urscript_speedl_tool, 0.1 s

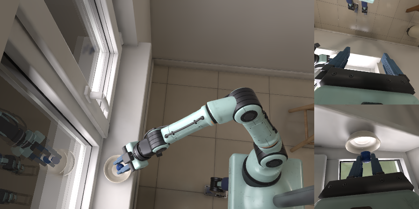R -143 1157 174, -65 71 -28, 40 0 -91, 27. L 60 951 -74, 0 100 0, -11 0 -99, 94. Camera 2220, 0 94 34, 100 0 0

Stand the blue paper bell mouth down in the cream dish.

speedl(in_tool([0.031, -0.009, 0.054, 0.00, 0.00, 0.00]), a=5) # right
rq_move(185) # right
speedl(in_tool([0.000, 0.000, 0.000, 0.00, 0.00, 0.00]), a=5) # left
rq_move(0) # left
